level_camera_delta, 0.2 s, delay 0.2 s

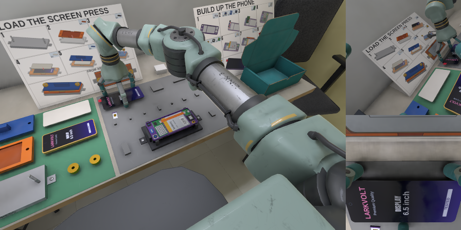R -208 467 517, 0 100 0, 100 0 -6, 117, tips 0 -66 147, 58 33 147, -58 33 147. L -462 237 223, 25 6 97, 97 1 -25, 142, tips 0 82 147, 71 -41 147, -71 -41 147. Base. Head -27 49. Camera 1283, 0 76 65, 100 0 0

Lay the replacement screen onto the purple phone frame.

R500501500500500500478t500510500i490494500m511494500 L500500500 B500500500
